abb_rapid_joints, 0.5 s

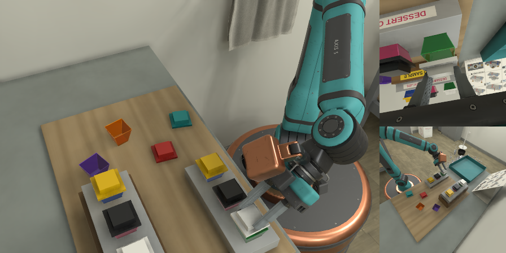R joints -53 -17 124 -54 48 79, 487 336 110, 79 4 -61, -5 100 0, 40. Camera 772 639 755, -30 -63 -71, -91 42 1
MoveAbsJ [-52.6,-16.8,123.6,-54.4,48.0,78.6], vmax, fine, tool0;
g_MoveTo 39.8;

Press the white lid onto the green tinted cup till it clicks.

MoveAbsJ [-53.8,-16.1,124.0,-55.7,49.9,81.7], vmax, fine, tool0;
g_MoveTo 30.7;
